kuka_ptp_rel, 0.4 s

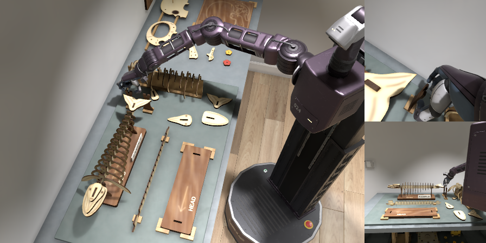R joints 79 69 -107 58 81 -29 52, 538 -554 125, 16 16 -97, 71 -71 0, 28, tips 13 11 90, 13 67 92, 5 37 63, -8 34 55, -18 33 50. Torso joints 743. Base. Camera 840 412 1289, -29 -50 -81, -87 50 0

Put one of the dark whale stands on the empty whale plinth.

PTP_REL {A1 -1.56, A2 -1.19, A3 0.25, A4 -2.09, A5 1.60, A6 1.22, A7 -1.29}
GRIP(28.7)
